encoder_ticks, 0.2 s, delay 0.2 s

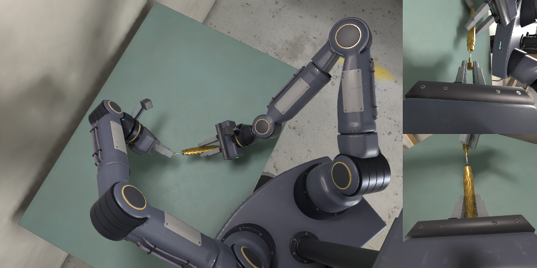R joints 26 65 41 131 4 -26 95, 381 53 67, 34 76 -56, 91 -41 0, 22. L joints 8 52 10 76 -2 91 109, 433 151 127, -63 -34 -70, -73 -5 68, 12. Torso joints 573. Base. Camera 216 189 1212, 18 -14 -97, -61 -79 0
2346,2789,2517,3540,2092,1752,3127,22,2139,2639,2157,2916,2021,3086,3293,12,573,0,0,2048

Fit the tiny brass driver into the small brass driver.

2346,2788,2517,3541,2092,1754,3127,0,2127,2647,2158,2937,2025,3059,3301,0,573,0,0,2048
